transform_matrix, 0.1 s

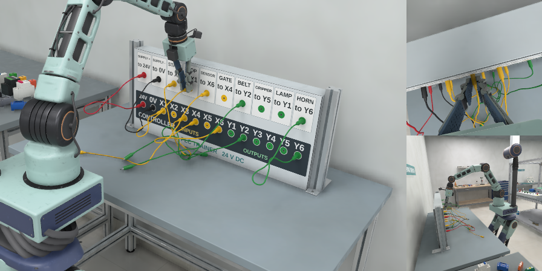R 663 20 252, 31 -1 -95, -6 -100 -1, 14. Base. Camera -715 -863 796, 79 46 -41, 52 -85 6
matrix: 0.948 -0.063 0.312 0.663 -0.061 -0.998 -0.015 0.020 0.312 -0.005 -0.950 0.252; gripper: 0.014
base: 0.000 0.000 0.000

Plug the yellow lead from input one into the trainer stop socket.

matrix: 0.948 -0.063 0.311 0.663 -0.062 -0.998 -0.015 0.020 0.312 -0.005 -0.950 0.252; gripper: 0.027
